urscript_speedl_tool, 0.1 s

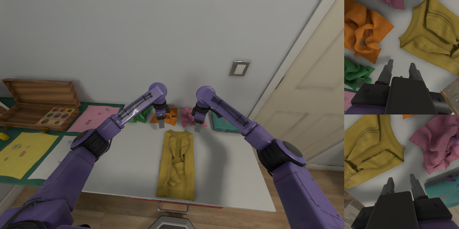R 147 554 447, -1 100 -6, 37 6 93, 45. L -63 553 473, 0 100 -5, 20 -5 -98, 45. Base. Head 6 46. Camera 1454, 0 72 70, 100 0 0

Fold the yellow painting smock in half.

speedl(in_tool([0.075, 0.032, 0.087, 0.02, 0.01, -0.46]), a=5) # right
rq_move(141) # right
speedl(in_tool([0.073, -0.011, 0.089, -0.09, -0.03, 0.55]), a=5) # left
rq_move(140) # left
set_base([0.000, 0.000, 0.00])
set_head([0.00, 0.00])
